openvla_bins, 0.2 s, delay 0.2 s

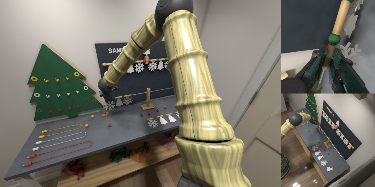R -254 40 855, -20 40 90, 26 90 -34, 15. Base. Head -41 31. Camera 653, 0 -86 -51

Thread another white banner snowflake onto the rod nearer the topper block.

142 126 132 128 128 128 21 128 128 128 128 128
